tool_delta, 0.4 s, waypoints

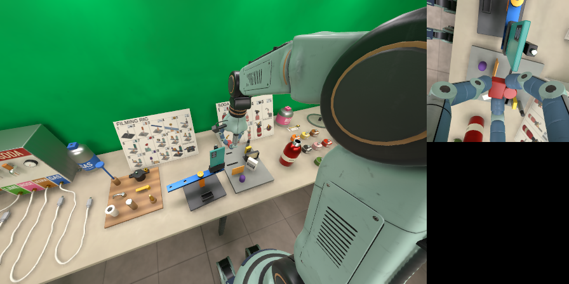R 73 432 413, -6 100 -2, -7 2 100, 20, tips 0 -16 145, 17 9 146, -16 9 146. Base. Head -19 46. Camera 1520, 0 72 70, 100 0 0

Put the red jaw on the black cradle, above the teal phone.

R557506496501500492485t500512494i482491490m517491491
